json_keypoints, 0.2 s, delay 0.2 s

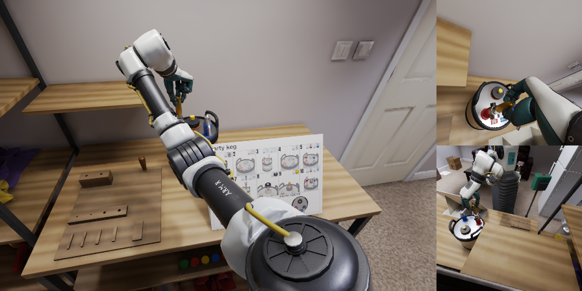R 543 -561 351, 1 1 -100, 19 -98 0, 14, tips 14 33 124, 24 61 125, 7 63 125, -10 42 56, -22 42 51. Base. Head -56 38. Camera 54 -76 699, 42 -65 -63, -83 -56 2
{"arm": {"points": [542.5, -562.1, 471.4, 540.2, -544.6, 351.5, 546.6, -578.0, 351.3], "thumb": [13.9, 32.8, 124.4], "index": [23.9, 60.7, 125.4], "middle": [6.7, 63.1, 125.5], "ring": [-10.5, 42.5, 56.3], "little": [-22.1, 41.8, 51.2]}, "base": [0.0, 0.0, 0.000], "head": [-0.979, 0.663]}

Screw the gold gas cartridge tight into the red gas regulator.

{"arm": {"points": [543.7, -562.4, 471.0, 547.2, -552.3, 351.0, 540.2, -571.6, 350.9], "thumb": [15.8, 40.2, 122.2], "index": [23.0, 57.1, 124.4], "middle": [5.7, 58.8, 123.7], "ring": [-10.2, 42.4, 56.6], "little": [-21.8, 42.3, 50.7]}, "base": [0.1, 0.0, 0.000]}
